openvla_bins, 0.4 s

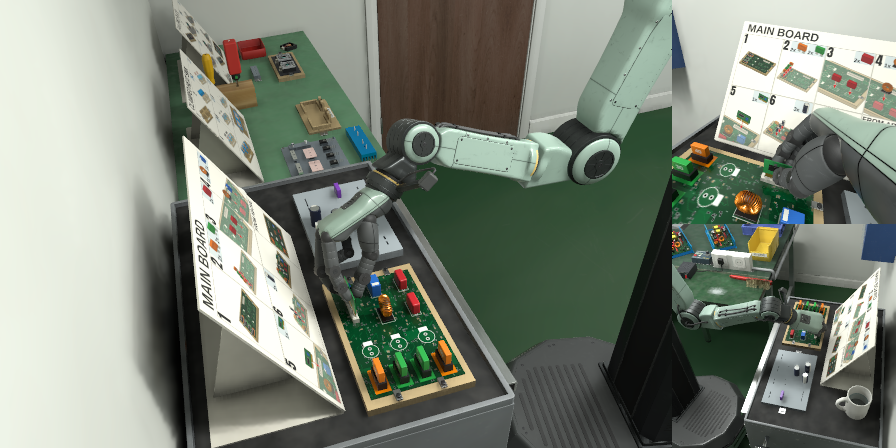R 23 105 947, 6 99 16, -98 9 -19, 0, tips 20 47 148, 30 65 150, 8 65 149, -14 52 68. Camera 710, -8 -79 -61

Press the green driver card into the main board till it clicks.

128 132 131 128 129 129 0 128 128 128 128 128 128 128 128 128 128 128 128
